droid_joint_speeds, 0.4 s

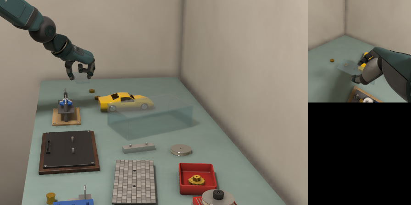R joints 40 17 109 8 42, 539 -364 110, 46 14 -88, 30 -96 1, 23, tips 15 20 125, 15 73 126, 7 44 65. Torso joints 488. Base. Camera -869 -650 512, 95 3 -32, 4 -100 3

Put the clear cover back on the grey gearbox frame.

[0.15, -0.44, 0.62, -0.17, 0.01, 0.91, 0.000, 0.000, 0.000, 0.000, 0.000, 0.000, 0.000, 0.000, 0.000, 0.000, 0.000, 0.000, 0.000]
